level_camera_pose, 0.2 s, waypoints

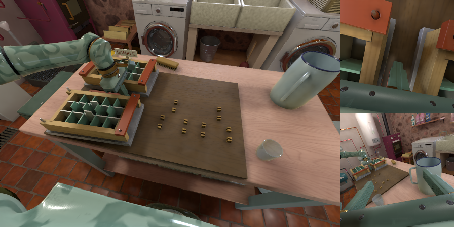R 548 186 148, -65 13 75, 75 0 66, 110. L -188 432 408, 21 98 -4, -19 0 -98, 0. Base. Camera 461, 0 81 59, 100 0 0
R637547287435513575575500566110 L453608352521598496481500402000 B500500500

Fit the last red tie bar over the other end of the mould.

L448608353521598496481500402000
